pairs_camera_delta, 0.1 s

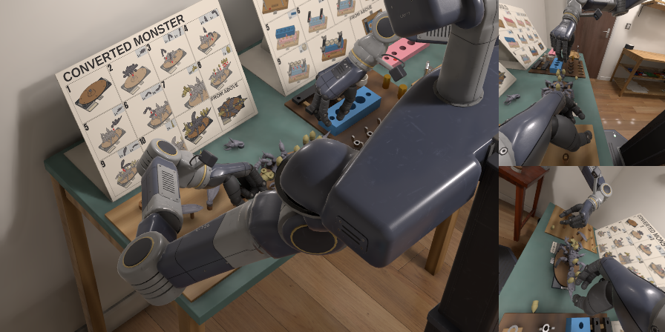R 182 -107 1779, -1 68 73, -94 24 -25, 16, tips 15 31 125, 24 62 125, 6 63 126, -10 40 66, -21 39 59. L 21 83 1651, 57 78 24, -57 60 -56, 13, tips 15 -27 125, 15 -67 126, 7 -44 74, -10 -40 66, -21 -39 60. Base. Camera 1345, 1 -68 -73

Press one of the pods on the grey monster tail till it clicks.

R: position x=-3 y=+2 z=-2 rotation rx=+0.0 ry=-3.4 rz=-3.7 grip=+1 thumb thumb_x=+0 thumb_y=+0 thumb_z=+0 index index_x=+0 index_y=+0 index_z=+0 middle middle_x=+0 middle_y=+0 middle_z=+0 ring ring_x=+0 ring_y=+0 ring_z=+0 little little_x=+1 little_y=+0 little_z=+0 | L: position x=+0 y=+0 z=+0 grip=+1 thumb thumb_x=+0 thumb_y=+0 thumb_z=+0 index index_x=+0 index_y=+0 index_z=+0 middle middle_x=+0 middle_y=+0 middle_z=+0 little little_x=-1 little_y=+0 little_z=-1 | base forward=+0 left=+0 turn_left=+0.0
